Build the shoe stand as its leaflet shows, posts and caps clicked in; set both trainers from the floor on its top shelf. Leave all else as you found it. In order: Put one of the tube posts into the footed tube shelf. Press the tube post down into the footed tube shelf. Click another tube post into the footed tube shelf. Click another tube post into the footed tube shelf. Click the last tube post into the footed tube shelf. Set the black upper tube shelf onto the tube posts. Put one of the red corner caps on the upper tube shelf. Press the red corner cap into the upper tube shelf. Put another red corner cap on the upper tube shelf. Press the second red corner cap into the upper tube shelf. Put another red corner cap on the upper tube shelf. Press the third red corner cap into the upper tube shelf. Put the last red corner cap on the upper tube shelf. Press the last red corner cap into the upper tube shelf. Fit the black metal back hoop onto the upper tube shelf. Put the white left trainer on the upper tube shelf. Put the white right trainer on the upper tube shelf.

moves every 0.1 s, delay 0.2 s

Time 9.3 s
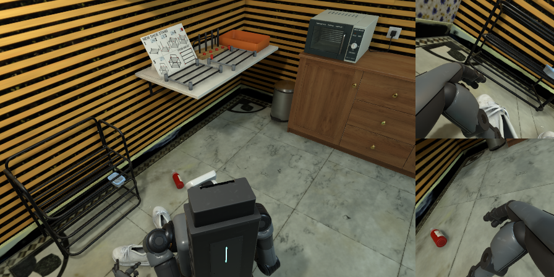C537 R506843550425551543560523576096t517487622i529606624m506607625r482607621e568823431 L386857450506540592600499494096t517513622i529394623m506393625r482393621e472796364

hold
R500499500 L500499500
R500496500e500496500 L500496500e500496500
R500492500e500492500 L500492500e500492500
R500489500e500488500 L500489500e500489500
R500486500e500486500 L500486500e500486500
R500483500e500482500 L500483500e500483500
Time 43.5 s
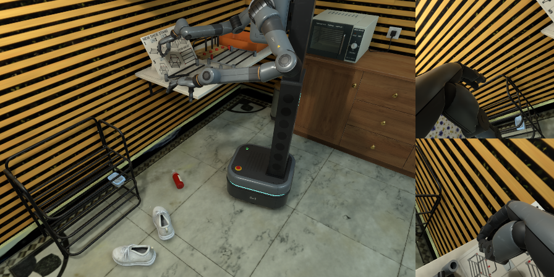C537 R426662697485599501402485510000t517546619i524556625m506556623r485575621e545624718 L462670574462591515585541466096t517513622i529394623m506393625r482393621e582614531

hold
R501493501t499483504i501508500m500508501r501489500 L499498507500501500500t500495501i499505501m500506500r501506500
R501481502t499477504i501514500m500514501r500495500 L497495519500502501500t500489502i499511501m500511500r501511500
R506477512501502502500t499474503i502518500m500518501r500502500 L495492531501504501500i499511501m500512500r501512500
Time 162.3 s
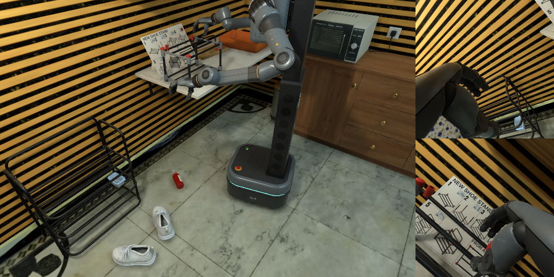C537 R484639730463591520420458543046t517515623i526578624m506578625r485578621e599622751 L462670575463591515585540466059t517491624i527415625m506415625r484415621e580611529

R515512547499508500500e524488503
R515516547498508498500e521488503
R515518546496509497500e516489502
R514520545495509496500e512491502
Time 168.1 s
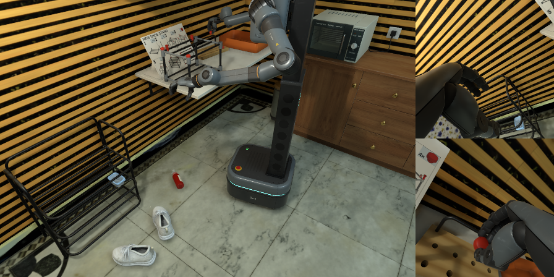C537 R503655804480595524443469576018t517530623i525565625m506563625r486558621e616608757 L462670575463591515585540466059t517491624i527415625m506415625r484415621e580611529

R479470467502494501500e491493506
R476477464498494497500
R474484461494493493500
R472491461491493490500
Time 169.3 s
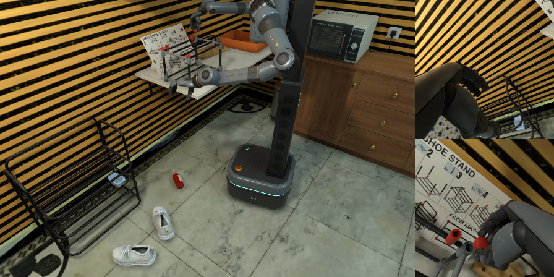C537 R477642762500600500423500563018t517530623i525565625m506563625r486558621e586608760 L462670574463591515585540466059t517491624i527415625m506415625r484415621e580611529

R501500500
hold
R499500500
R498501499
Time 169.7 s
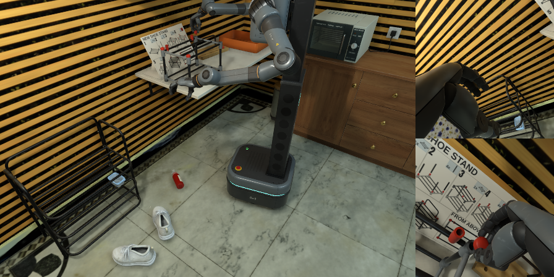C537 R477643762500600500423500563018t517530623i525565625m506563625r486558621e586609759 L462670575463591515585540466059t517491624i527415625m506415625r484415621e580611529

R498503498t502510497
R499506499
R499507500
R500507500
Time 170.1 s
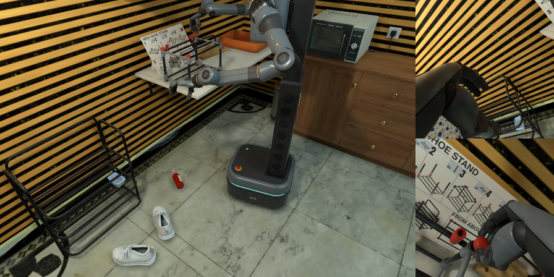C537 R476644762500600500423500563018t517530623i525565625m506563625r486558621e585609759 L462670575463591515585540466059t517491624i527415625m506415625r484415621e580611529

R500507500
R500508500
R500506500
hold
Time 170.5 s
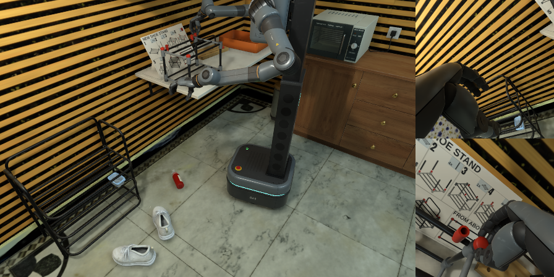C537 R476648762500600500423500563018t517530623i525565625m506563625r486558621e585610758 L462670575463591515585540466059t517491624i527415625m506415625r484415621e580611529

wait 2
Rt501505499i500496499m500498499
Rt500499500i500499500m500499500
Ri500501500m500501500r500501500
Rt500499500i500502500m500502500r500502500
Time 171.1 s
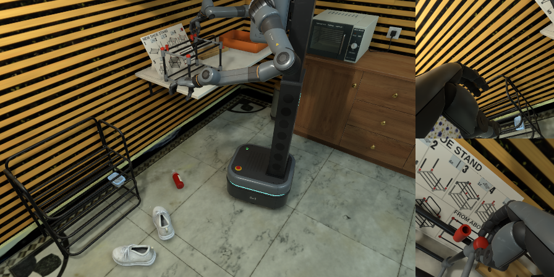C537 R476649762500600500423500563018t517530623i525565625m506563625r486558621e585611758 L462670575463591515585540466059t517491624i527415625m506415625r484415621e580611529

Rt500498500i500503500m500503500r500503500
Rt500497500i500503500m500503500r500504500
Rt500492500i501508500m500510500r499512500
Rt500492500r499512500
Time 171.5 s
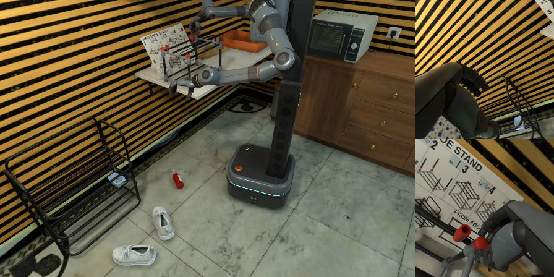C537 R476649762500600500423500563022t517527623i525567625m506565625r486560621e585611758 L462670575463591515585540466059t517491624i527415625m506415625r484415621e580611529

Rr499511500
hold
Rr500503500
hold
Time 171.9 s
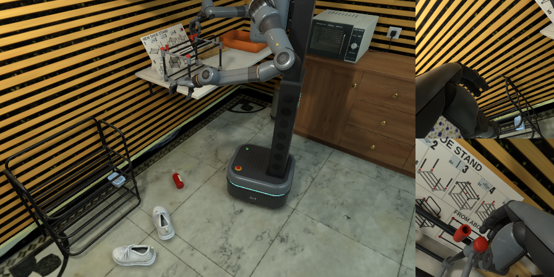C537 R476649762500600500423500563039t517520623i526575625m506575625r485572621e585611758 L462670575463591515585540466059t517491624i527415625m506415625r484415621e580611529

R500495500
R500485500e499492504
R498482502502500503500
R494487506506500507500
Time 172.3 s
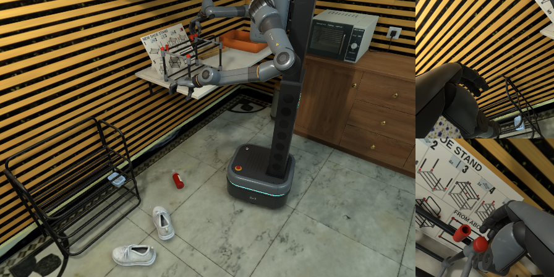C537 R476648762500600500423500563040t517519623i526575625m506575625r485575621e585611758 L462670575463591515585540466059t517491624i527415625m506415625r484415621e580611529

R492494509508500510500
R491499509508500510500
R493504506506500508500
R497510503
